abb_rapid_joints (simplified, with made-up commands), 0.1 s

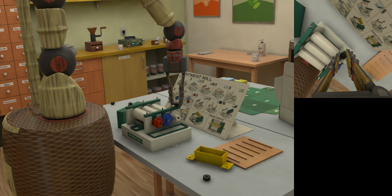R joints 10 -1 37 107 0 37 118, 471 -80 872, 0 0 -100, 78 -62 0, 21. Torso joints 147. Base. Camera -219 -1152 1254, 44 85 -28, 88 -47 -6
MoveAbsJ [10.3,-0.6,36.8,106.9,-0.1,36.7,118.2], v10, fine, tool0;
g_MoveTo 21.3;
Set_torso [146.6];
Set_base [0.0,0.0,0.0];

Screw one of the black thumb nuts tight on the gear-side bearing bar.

MoveAbsJ [10.6,-0.7,36.8,107.0,0.5,36.5,144.9], v20, fine, tool0;
g_MoveTo 10.9;
Set_base [0.1,0.0,0.0];
